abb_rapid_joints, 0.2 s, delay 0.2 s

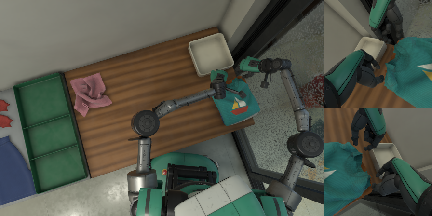R joints 101 32 -99 50 125 -66 -55, 659 -188 108, -8 -3 -100, 41 91 -6, 9, tips 15 29 125, 15 64 125, 7 43 74, -10 40 66, -21 40 59. L joints 108 11 -105 77 72 -58 63, 601 -75 109, -7 -3 -100, -97 23 6, 10, tips 15 -29 125, 15 -64 125, 6 -43 74, -10 -40 66, -22 -39 60. Torso joints 203. Base. Camera 280 180 1164, 16 1 -99, 9 -100 0
T_ROB_R: MoveAbsJ [101.1,32.0,-99.0,49.5,125.3,-65.5,-54.9], vmax, fine, tool0;
T_ROB_R: g_MoveTo 9.4;
T_ROB_R: Set_thumb [15.0,29.5,124.6];
T_ROB_R: Set_index [15.1,64.3,125.3];
T_ROB_R: Set_middle [6.5,43.5,73.8];
T_ROB_R: Set_ring [-9.7,40.3,66.1];
T_ROB_R: Set_little [-20.9,39.5,59.3];
T_ROB_L: MoveAbsJ [107.7,10.8,-104.8,77.3,71.7,-58.0,63.3], vmax, fine, tool0;
T_ROB_L: g_MoveTo 10.2;
T_ROB_L: Set_thumb [14.9,-28.7,124.6];
T_ROB_L: Set_index [15.4,-64.4,125.1];
T_ROB_L: Set_middle [6.2,-43.4,74.0];
T_ROB_L: Set_ring [-9.8,-39.9,66.0];
T_ROB_L: Set_little [-21.6,-38.7,59.8];
Set_torso [203.0];
Set_base [0.0,0.0,0.0];

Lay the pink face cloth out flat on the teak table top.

T_ROB_R: MoveAbsJ [99.7,33.6,-96.8,51.7,125.4,-60.6,-57.6], vmax, fine, tool0;
T_ROB_R: g_MoveTo 9.3;
T_ROB_R: Set_thumb [14.9,29.6,124.6];
T_ROB_R: Set_index [15.1,64.4,125.2];
T_ROB_R: Set_middle [6.5,43.5,74.0];
T_ROB_R: Set_little [-20.7,39.6,59.5];
T_ROB_L: MoveAbsJ [108.6,10.5,-106.9,78.4,65.8,-57.5,66.4], vmax, fine, tool0;
T_ROB_L: g_MoveTo 10.0;
T_ROB_L: Set_thumb [14.8,-28.5,124.5];
T_ROB_L: Set_index [15.3,-64.5,125.1];
T_ROB_L: Set_middle [6.1,-43.6,73.7];
T_ROB_L: Set_ring [-9.9,-39.9,65.9];
T_ROB_L: Set_little [-21.4,-38.7,59.8];
Set_base [0.1,-0.1,0.0];
